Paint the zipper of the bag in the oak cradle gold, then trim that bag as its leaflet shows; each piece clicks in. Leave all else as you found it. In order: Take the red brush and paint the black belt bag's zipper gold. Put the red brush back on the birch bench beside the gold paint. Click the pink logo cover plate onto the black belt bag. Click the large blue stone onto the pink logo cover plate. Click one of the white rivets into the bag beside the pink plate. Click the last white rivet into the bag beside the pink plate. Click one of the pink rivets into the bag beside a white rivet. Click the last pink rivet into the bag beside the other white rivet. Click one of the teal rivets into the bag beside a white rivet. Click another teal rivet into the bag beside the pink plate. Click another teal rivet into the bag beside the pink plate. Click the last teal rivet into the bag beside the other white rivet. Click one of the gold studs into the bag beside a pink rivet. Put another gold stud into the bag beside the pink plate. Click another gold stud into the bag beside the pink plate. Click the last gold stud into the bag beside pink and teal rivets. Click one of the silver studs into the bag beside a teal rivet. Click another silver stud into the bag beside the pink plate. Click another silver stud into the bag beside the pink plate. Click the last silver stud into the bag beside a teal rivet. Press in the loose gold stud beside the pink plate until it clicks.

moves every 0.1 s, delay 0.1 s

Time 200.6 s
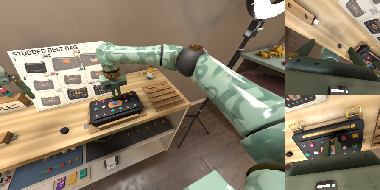C544 R468596342500600500593500536013e538538324 L386571305500600499574501568109e375538237

hold
hold
R500502499
R500505499
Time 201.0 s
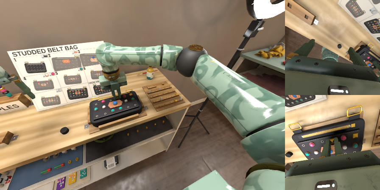C544 R468596342500600500593500536013e538538324 L386571305500600499574501568109e375538237

hold
R501501500
hold
hold
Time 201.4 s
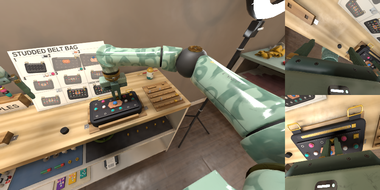C544 R468597342500600500593500536013e538539324 L386571305500600499574501568109e375538237

R500501500500500500510
R500501500500500500506
hold
hold
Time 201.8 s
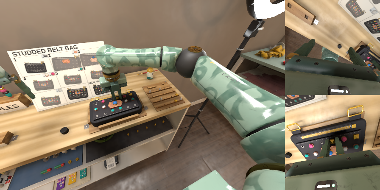C544 R468597342500600500593500536019e538539324 L386571305500600499574501568109e375538237

hold
R501499500
R502499500500500500488
R501499500
